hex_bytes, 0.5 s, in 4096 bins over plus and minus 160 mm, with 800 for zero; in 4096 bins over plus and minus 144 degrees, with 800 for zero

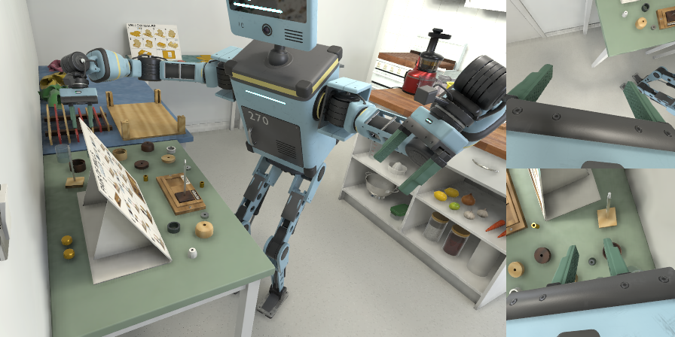R -537 495 1085, 20 87 -45, -92 2 -38, 40. L 302 288 561, -51 86 -3, -6 0 100, 110. Base. Camera 678, 5 49 87, 99 -11 0

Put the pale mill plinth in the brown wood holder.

9EF9DD94B7EA7FE820A40800800800800800800000800800800
